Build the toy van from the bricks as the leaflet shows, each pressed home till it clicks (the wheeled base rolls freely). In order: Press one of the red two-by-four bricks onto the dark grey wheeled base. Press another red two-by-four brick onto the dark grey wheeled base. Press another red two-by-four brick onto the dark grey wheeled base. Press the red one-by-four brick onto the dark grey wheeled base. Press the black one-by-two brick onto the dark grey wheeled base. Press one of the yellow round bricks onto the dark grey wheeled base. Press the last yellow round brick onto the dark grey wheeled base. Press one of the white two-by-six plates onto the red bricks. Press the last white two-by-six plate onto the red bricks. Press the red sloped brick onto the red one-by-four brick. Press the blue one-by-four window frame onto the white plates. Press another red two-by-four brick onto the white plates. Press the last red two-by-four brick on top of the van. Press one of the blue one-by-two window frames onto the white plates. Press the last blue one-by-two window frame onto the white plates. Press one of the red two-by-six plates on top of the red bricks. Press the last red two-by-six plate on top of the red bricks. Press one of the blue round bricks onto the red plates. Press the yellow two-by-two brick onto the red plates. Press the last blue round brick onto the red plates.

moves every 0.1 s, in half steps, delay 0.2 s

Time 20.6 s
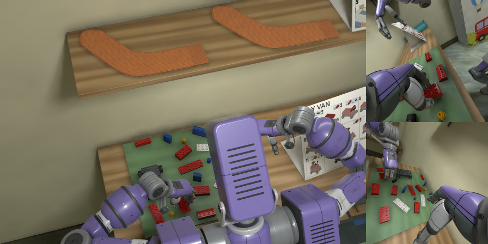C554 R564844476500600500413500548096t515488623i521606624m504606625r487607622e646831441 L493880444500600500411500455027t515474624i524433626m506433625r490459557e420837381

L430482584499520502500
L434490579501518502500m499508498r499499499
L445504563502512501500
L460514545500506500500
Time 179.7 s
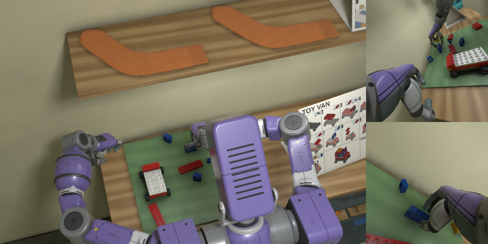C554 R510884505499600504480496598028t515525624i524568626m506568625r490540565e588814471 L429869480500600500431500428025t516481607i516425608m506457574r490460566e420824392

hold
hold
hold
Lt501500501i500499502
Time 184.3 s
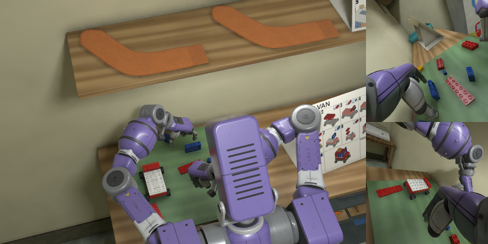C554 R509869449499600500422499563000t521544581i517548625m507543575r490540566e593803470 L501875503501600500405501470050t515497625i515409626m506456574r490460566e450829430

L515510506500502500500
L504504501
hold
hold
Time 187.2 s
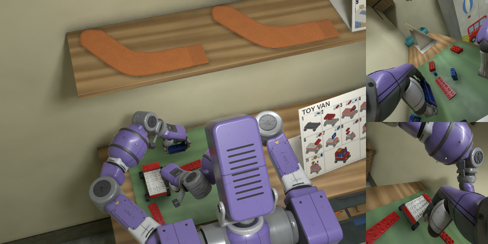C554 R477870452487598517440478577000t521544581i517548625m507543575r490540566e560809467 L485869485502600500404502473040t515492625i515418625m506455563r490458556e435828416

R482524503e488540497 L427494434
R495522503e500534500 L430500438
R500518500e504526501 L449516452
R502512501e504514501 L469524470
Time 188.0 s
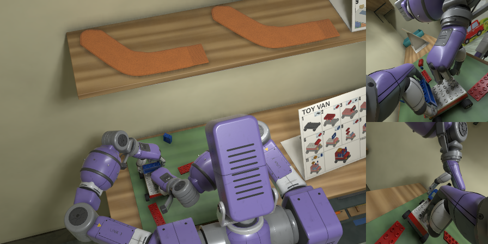C554 R474876452486597520442476578000t521544581i517548625m507543575r490540566e556818465 L468871469503600498404503473040t515492625i515418625m506455563r490458556e422828397

L501502504494498500500
L502506507490498499500
L503510505
L501514502
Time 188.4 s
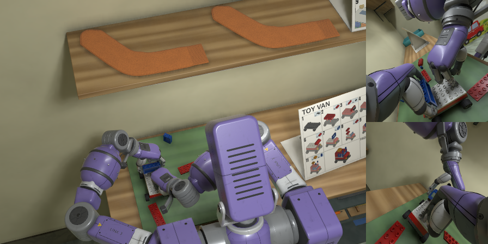C554 R474876452486597520442476578000t521544581i517548625m507543575r490540566e556818465 L468871470503600495404502472040t515492625i515418625m506455563r490458556e423828399

L499514502
L499512502
L499510502
L500508500
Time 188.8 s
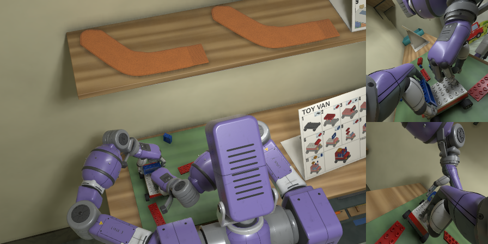C554 R474876452486597520442476578000t521544581i517548625m507543575r490540566e556818465 L468874470503600494404502472040t515492625i515418625m506455563r490458556e424829399

L500504500
L500502500
hold
hold
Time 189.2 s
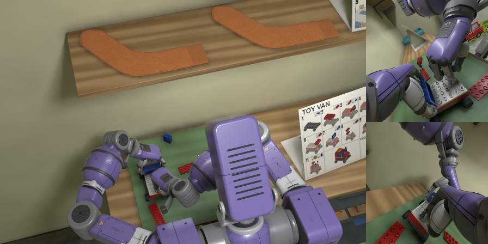C554 R474876452486597520442476578000t521544581i517548625m507543575r490540566e556818465 L468875470503600494404502472040t515492625i515418625m506455563r490458556e424829399

hold
R500504500 Lt501481498i501518498r500499500
R501506502 Lt502473496i502525496
R501506502 L500504500t502472496i502526495
L500506500i503527495
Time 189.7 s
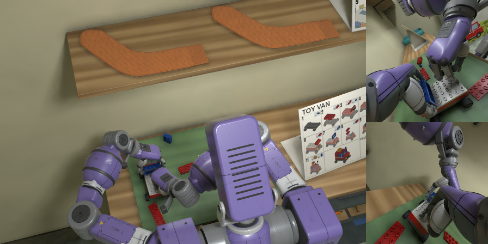C554 R474877452486597520442476578000t521544581i517548625m507543575r490540566e556818465 L468875470503600494404502472039t515491624i515418625m506455563r490457556e424829399

R500502500 L500508500t502472496
L500512500
L500514500
L500516500
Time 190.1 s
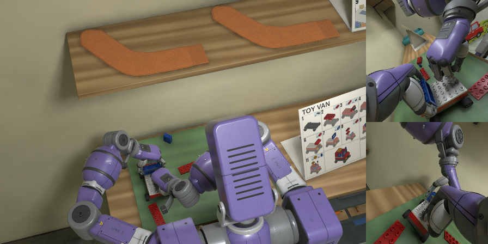C554 R474877452486597520442476578000t521544581i517548625m507543575r490540566e556818465 L468875470503600494404502472039t515491624i515419625m506455563r490457556e424830399

Ri500499500 L500518500
L500518500
hold
hold
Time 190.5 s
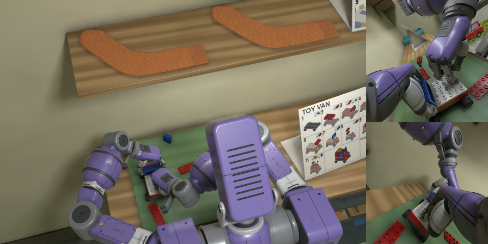C554 R474877452486597520442476578000t521544581i517548625m507543575r490540566e556819465 L468876470504600494404502472039t515491624i516419625m506455563r490457556e424830399

L500510500
L500504500
R500498500 L500502500
R500494500 L500502500
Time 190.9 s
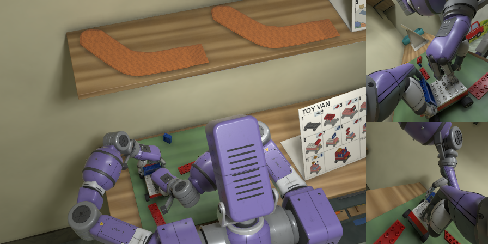C554 R474877452486597520442476578000t521544581i517547624m507543575r490540566e556819465 L468876470503600494404502472039t515491624i516419625m506455563r490457556e424830399

hold
Ri500501500
L500502500
hold
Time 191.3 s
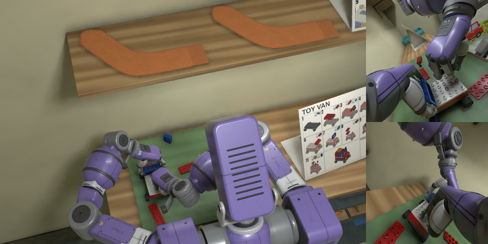C554 R474876452486597520442476578000t521544581i517546624m507543575r490540566e556818465 L468876470503600494404502472039t515491625i516419625m506455563r490457556e424830399

R499498502
R500486500i500502501
R500472500
R500464500
R499464502e502476501
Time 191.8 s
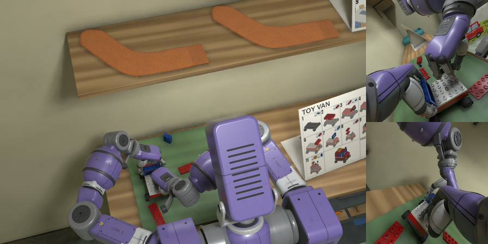C554 R474874452486597519442476578000t521544581i518547624m507543575r490540566e557817466 L468876470503600494404502472039t515491625i516419625m506455563r490457556e424830399

R500478500e502484501
Re500492500
hold
hold
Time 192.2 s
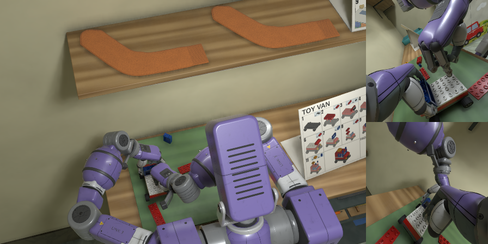C554 R474869452486597520442476578000t521544581i518548625m507543575r490540566e557814466 L468876470503600494404502472039t515491625i516419625m506455563r490457556e424830399

hold
Rt500500508i499509503m499500504
Rt498492529i499528505m499505522
Rt495467542i502541503m498528543
Rt495449533i505546498m499552543
Rt496455514i505530496m500555526
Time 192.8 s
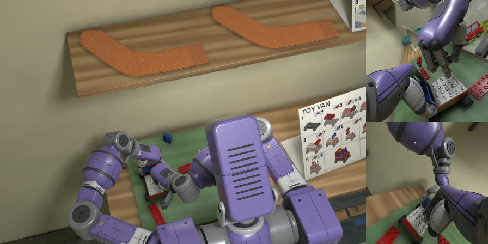C554 R474869452486597520442476578000t520542600i517564628m506545589r490540566e557814466 L468876470503600494404502472039t515491625i516419625m506455563r490457556e424830399

Rt499473500i505519496m503534507
Rt499489497m502516500
Rt500495499
hold
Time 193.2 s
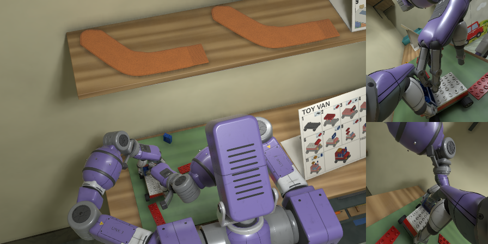C554 R474869452486597520442476578096t515490624i523602625m506603625r490540566e557814466 L468876470503600494404502472039t515491625i516419625m506455563r490457556e424830399

hold
hold
R520504502498490499500t500508501i500497500m500496500 Lt502480498i501519498
R545508502497478497500t500513501i500491500m500491500 Lt500494500i500506500
R563508504495470496500t500508501i500490500m500487500e587488525 Lt500501500i500499500
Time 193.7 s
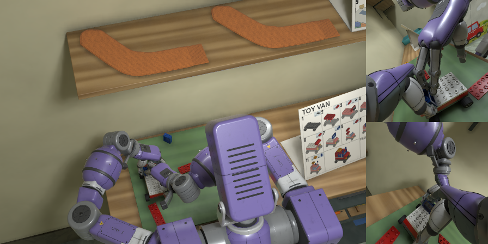C554 R474869452486597519441476577096t515488623i524604625m506606625r490540566e559814466 L468876470503600494404502472039t515491625i516419625m506455563r490457556e424830399

R568508503495466496500t500506500i500492499m500495500 Lt500502500
R568508503495464495500t500504500i500498499m500495500 Lt500502500i500498500
R568508503493464494500m500498500 Lt500502500i500498500
R570506501493464494500t500512501i500496501m500493500r500500498e603480502 Lt500505500i500493500m500500502r500501502
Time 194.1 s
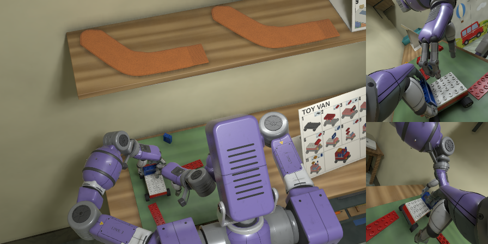C554 R487871453485598513425480563079t515500624i524592625m506595625r490540566e578812471 L468876470503600494404502472043t515493624i515416625m506455563r490457556e424830399

R568506501495464495500t500501500i500499500m500498500r500500499e597476494 Li500493500m500501506r500501505e499496498
R568506501496464493500e591470488 Lt500502500m500502508r500501505
R568504503498464493500r500500501 Lm500501507r500501505
R568508503496464491500t500497500 Lm500500505r500501505
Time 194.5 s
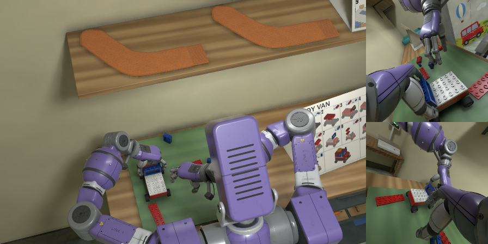C554 R503872453487599506409486540070t515505625i524590625m506591625r490540565e598807470 L468876470503600494404502472050t515498625i515409625m506456569r490458560e424829399

R568506503498464493500 L500496500r500501504
R566506502498466493500 L500478500m500500502r500501503
R568508501498464493500 L499458504499498502500
R568506503498464491500e546460471 L494448521501496502500
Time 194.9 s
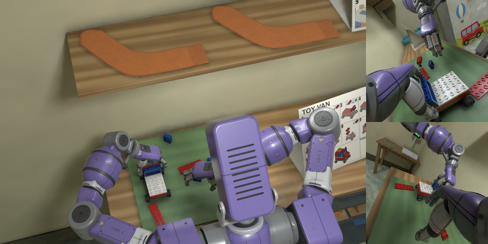C554 R515873453490600502402490518074t515502624i524591625m506591625r490540566e614801465 L468876470503600494404502472050t515498625i515409625m506457573r490459565e424829399

R568508503500466492500e549484473 L488452542505494504500
R566510502500466492500e555512474 L483478566507490504500
R568514501500464492500e564538473 L478504577507488504500
R570518501500466494500e565550469 L481516567505492504500
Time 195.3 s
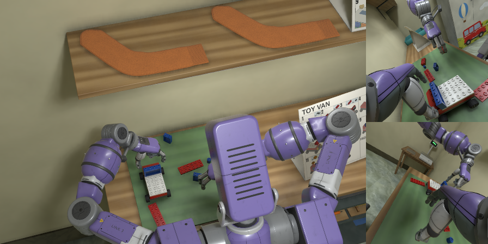C554 R531875453496600500400496491074t515502625i524591625m506591625r490540566e624797459 L466866478501600497405500468050t515498625i515409625m506457574r490460566e426826404

R573524500500470494500 L486514550503494503500
R561530499501478496500 L492510527
R540532499501486496500 L497502510
R519522499501492498500 L498500501502500501500
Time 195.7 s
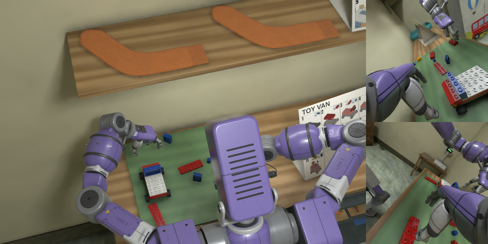C554 R544879453499600499404499472074t515502625i524591625m506591625r490540566e636806453 L463869489500600499407500463050t515498625i515409625m506457574r490460566e431826412

R506510500501496498500
L500500500
hold
R500504500
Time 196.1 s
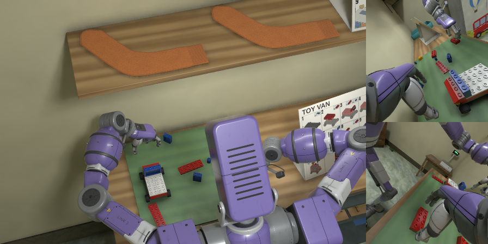C554 R548883453500600500405500468074t515502625i524591625m506591625r490540566e637807452 L463869490500600500407500463050t515498625i515409625m506457574r490460566e431826412

R500522500
R500538500t500502500i500496500m500497500e499528504
R501534498t500508500i500491500m500491500
R500520500t500511500i500487500m500488500
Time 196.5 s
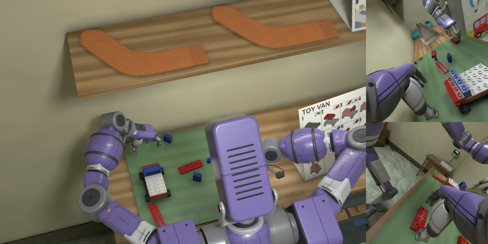C554 R548887453501600500405500468073t515502625i524590625m506591625r490540566e637810453 L463869489500600500407500463050t515498625i515409625m506457574r490460566e431826412

Rt500511500i500487500m500488500
Rt500501500i500499500m499500500
Rt500507500i500499500m500499500r500500499
Rt500514499i499497500m500497499r500500497
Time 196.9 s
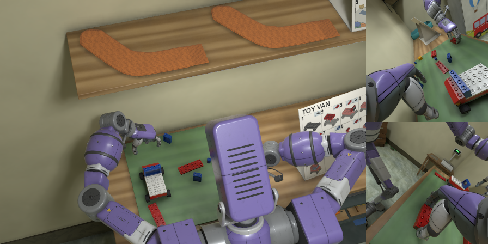C554 R548889453500600500405500468059t515507625i524581625m506582626r490540566e636812453 L463869489500600500407500463050t515498625i515409625m506457574r490460566e431826412

Rt501516499i499494500m500495499
Rt501516499i499492500m500492499r500500497
Ri499491499r500500497
hold
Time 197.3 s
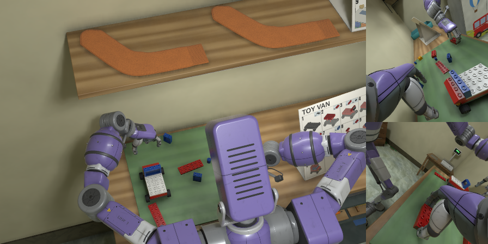C554 R548889453500600500405500468059t515509624i524583625m506583625r490540563e637812453 L463869489500600500407500463050t515498625i515409625m506457574r490460566e431826412

R498498499r500500497
R488480499500502500500
R471460498r500501497
R442452500500502500500
